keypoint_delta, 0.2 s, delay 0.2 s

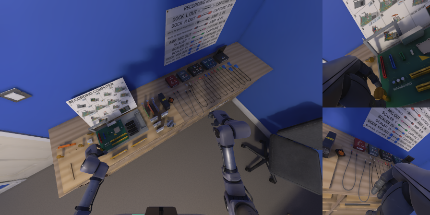R 331 679 212, 0 100 0, -2 0 100, 32, tips 15 23 124, 23 70 125, 5 70 126, -13 70 122, -33 70 109. L -448 851 39, 0 100 -1, 71 0 -71, 11, tips 15 -29 125, 22 -66 126, 5 -44 74, -11 -40 65, -27 -37 59. Base. Head 0 66. Camera 926, 0 91 41, 100 0 0

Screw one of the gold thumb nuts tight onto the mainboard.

R500500500500500495500500504t500500500i500500500m500500500r500500500l500500500 L499500501482500502518500498t501486495i499514495m500500497r500500497l500500497 B500500500
